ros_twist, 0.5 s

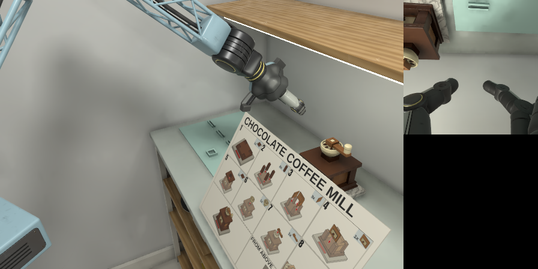R 818 -408 1008, 59 -38 -71, 58 81 5, 45, tips 0 -35 176, 30 124 157, 0 33 178, -30 122 159. Base. Camera -18 -640 1438, 71 47 -52, 51 -85 -8

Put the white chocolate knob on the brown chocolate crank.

finished: true
